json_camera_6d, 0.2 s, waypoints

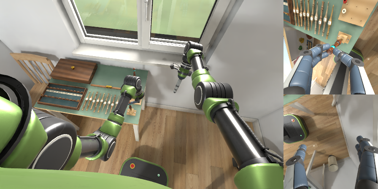R 245 -84 913, 2 42 91, 43 -82 38, 126, tips 0 -75 146, 12 74 147, -12 74 147. L -79 53 950, -42 46 78, 91 20 37, 7, tips 0 13 145, 12 -10 147, -12 -12 146. Camera 1034, 0 -50 -86
{"right": {"position": [0.245, -0.084, 0.913], "rotation": [-0.903, -0.382, 0.193, 0.428, -0.822, 0.375], "gripper": 0.126, "thumb": [0.000, -0.075, 0.146], "index": [0.012, 0.074, 0.147], "middle": [-0.012, 0.074, 0.147]}, "left": {"position": [-0.079, 0.053, 0.950], "rotation": [-0.016, -0.865, 0.502, 0.907, 0.198, 0.371], "gripper": 0.007, "thumb": [0.000, 0.013, 0.145], "index": [0.012, -0.010, 0.147], "middle": [-0.012, -0.012, 0.146]}}

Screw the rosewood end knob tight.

{"right": {"position": [0.245, -0.084, 0.913], "rotation": [-0.904, -0.382, 0.193, 0.428, -0.822, 0.375], "gripper": 0.126, "thumb": [0.000, -0.075, 0.146], "index": [0.012, 0.074, 0.147], "middle": [-0.012, 0.074, 0.147]}, "left": {"position": [-0.080, 0.056, 0.949], "rotation": [0.578, -0.706, 0.410, 0.741, 0.664, 0.100], "gripper": 0.000, "thumb": [0.000, 0.006, 0.142], "index": [0.012, -0.004, 0.144], "middle": [-0.012, -0.007, 0.144]}}
